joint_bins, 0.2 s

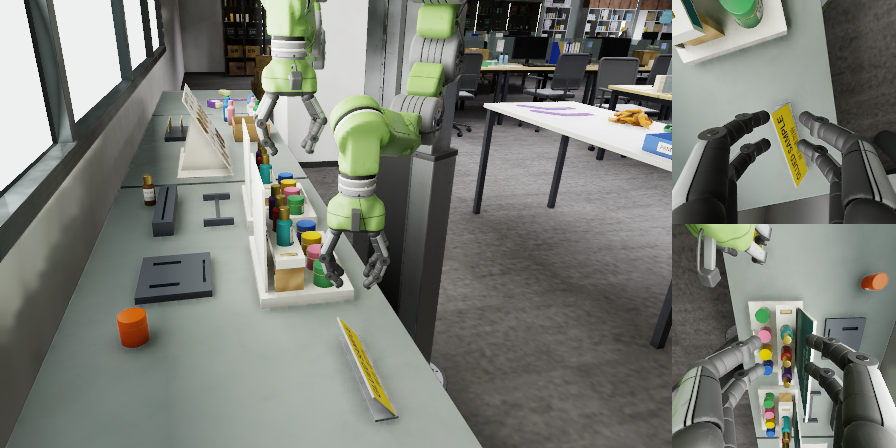R joints -45 8 85 18 56 -144 132, 428 148 315, 0 0 -100, 86 -51 0, 49, tips 19 -33 146, 18 32 147, -18 32 147, -18 -32 147. L joints 20 -16 52 68 48 -132 -20, 445 333 128, -1 0 -100, -67 74 1, 32, tips 19 24 147, 18 -24 147, -18 -24 147, -18 24 147. Torso joints 830. Base. Camera 991 823 536, -66 -64 -39, -71 71 3

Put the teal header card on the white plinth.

120 123 138 123 129 126 137 101 128 128 128 128 128 128 128 128 128 128 128 128 128 129 128 127 128 128 128 64 128 128 128 128 128 128 128 128 128 128 128 128 128 128 128 128
